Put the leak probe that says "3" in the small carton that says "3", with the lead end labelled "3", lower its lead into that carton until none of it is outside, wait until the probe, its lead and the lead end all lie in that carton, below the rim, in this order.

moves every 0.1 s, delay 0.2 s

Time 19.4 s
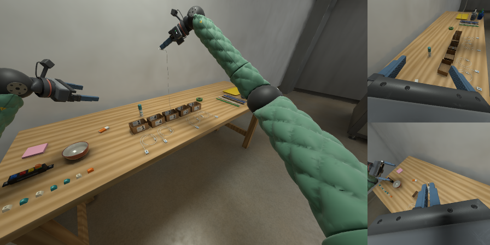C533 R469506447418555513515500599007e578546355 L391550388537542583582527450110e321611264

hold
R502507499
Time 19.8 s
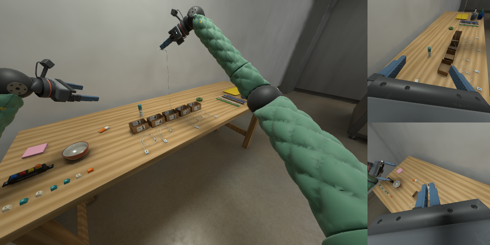C533 R469506447418555513515500599007e578546355 L391550388537542583582527450110e321611264

R502527497500494500500
R502529497499493500500
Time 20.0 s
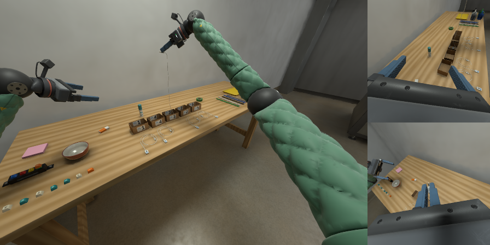C533 R469511447418555513515500599007e579548355 L392550388537542583582527450110e321611264

R502529497499493500500
R502528497500493500500e489521502 Le500499501
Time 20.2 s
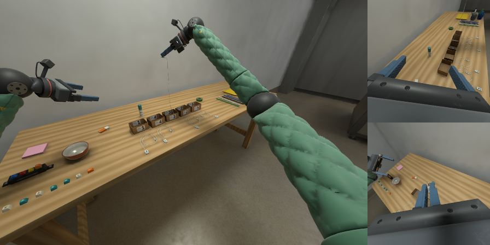C533 R470519446417555507509500600007e580554356 L391550388537542583582527450110e320611264

R501528496500492500500
R501529496500492500500
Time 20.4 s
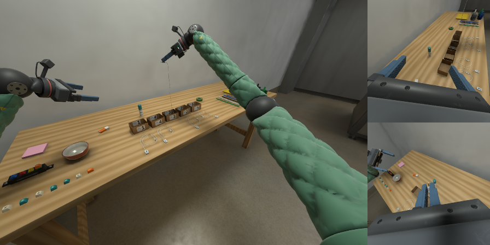C533 R470523446417555504505501600007e580556356 L391550388537542583582527450110e321611264

R501529497500493499500
R502530497500493497500
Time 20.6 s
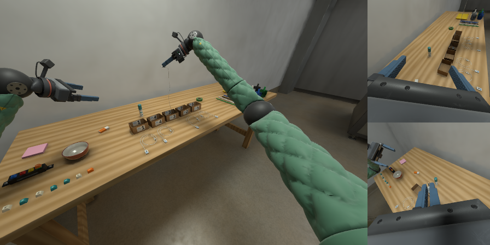C533 R470531445417555498498501600007e579563356 L391550388537542583582527450110e321610264

R501529496501492496500
R501529496501492495500
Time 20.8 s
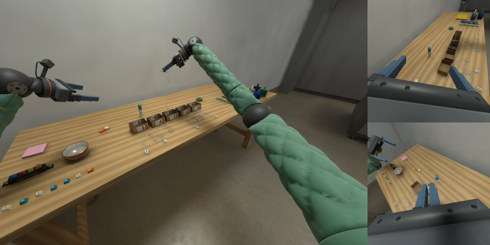C533 R470536445417556495494500600007e579564356 L392550388537542583582527450110e320610264

R501529497501492494500
R501529497501493493500
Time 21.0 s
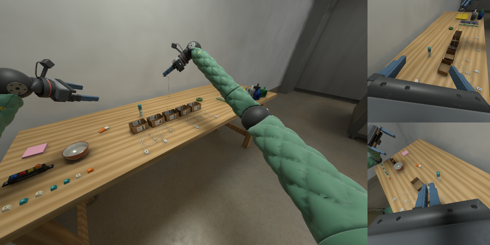C533 R470544445420559490487500599007e577567356 L391550388537542583582527450110e320611264

R501530497501493493500
R502529497501493494500
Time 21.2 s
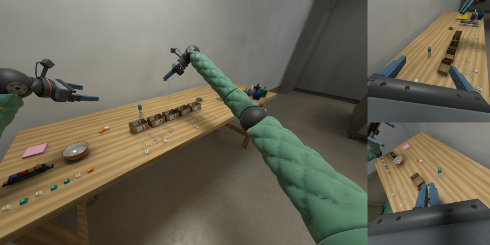C533 R470549445423562487483500599007e577568356 L391550388537542583582527450110e320611264

R501529496501492494500
R501529496502492494500
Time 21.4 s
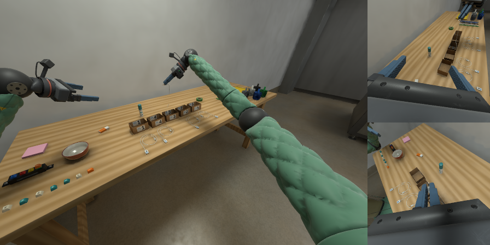C533 R470556444427566483478501598007e575568356 L392550388537542583582527450110e321611264

R502530497502492494500
R502530497502493494500
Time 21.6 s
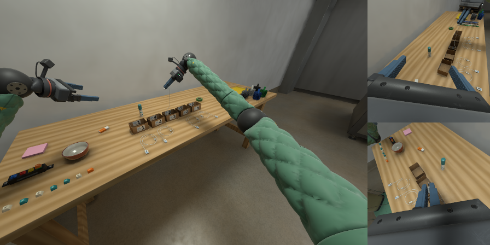C533 R470562444431569480473501596007e574569356 L392550388536542583582527450110e321610264

R502529497502493494500
R501529496503493494500
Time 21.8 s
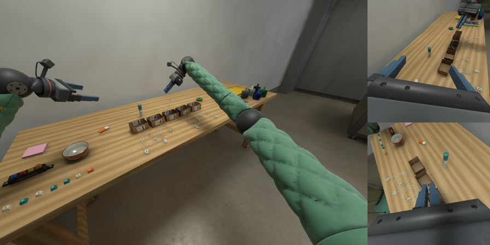C533 R470569443435572477467501595007e573570356 L392550388537542583582527450110e321610264

R501528496503493495500
R501529497502492495500
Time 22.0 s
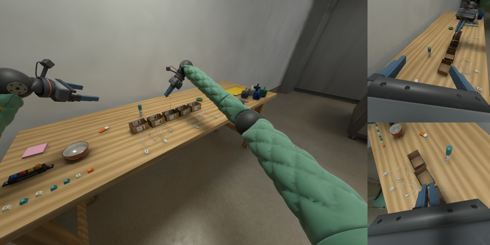C533 R470577443440576475461500592007e571572356 L392550388536542583582527450110e321610264

R502529497502492495500
R502527497503493495500
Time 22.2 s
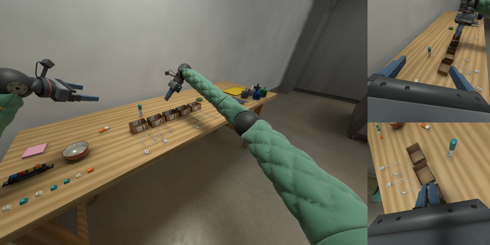C533 R470582442443578474458500591007e571573356 L392550388537542583582527450110e321610264

R502523497503494495500
R502520497502495496500
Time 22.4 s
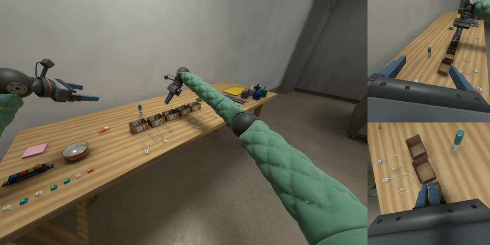C533 R470588442448580471453501588007e569574356 L392550388537542583582527450110e321610264

R501515498502496497500
R501508498
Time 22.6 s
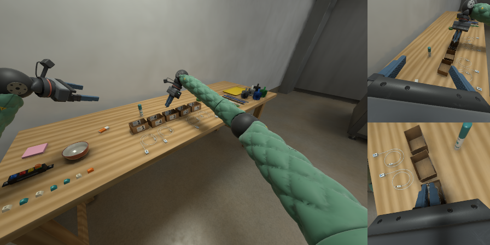C533 R471593442452583471449501586007e568575356 L392550388537542583582527450110e321610264

R501501498
hold
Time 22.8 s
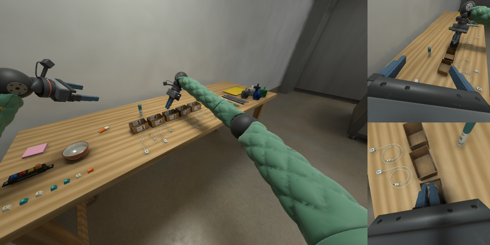C533 R471596442454584471447500585007e567576356 L392550388537542583582527450110e321610264

hold
hold
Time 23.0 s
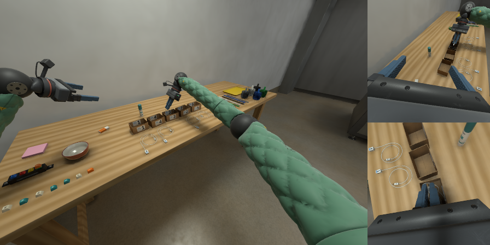C533 R471597442454584471447500585007e568576355 L392550388537542583582527450110e321610264

hold
R500498498
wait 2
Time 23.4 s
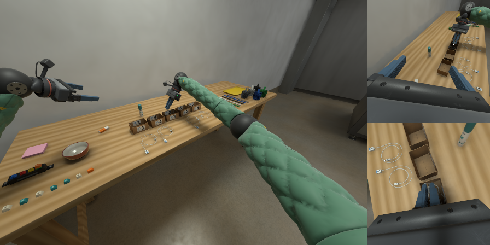C533 R471596442454584471447500585007e568576356 L392550388537542583582527450110e321610264

hold
R503506500
R504514502501499499500e486507499
